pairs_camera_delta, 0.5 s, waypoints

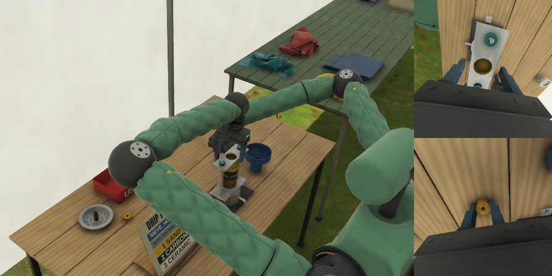R 59 104 1820, -4 81 59, 82 37 -45, 29. L 88 59 1530, -4 81 59, -81 -37 45, 76. Base. Camera 1169, 4 -81 -59

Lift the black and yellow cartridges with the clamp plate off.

R: position x=+0 y=+0 z=+0 grip=-29 | L: position x=-2 y=+53 z=+38 rotation rx=+0.0 ry=+0.0 rz=+0.0 | base forward=+0 left=+0 turn_left=+0.0
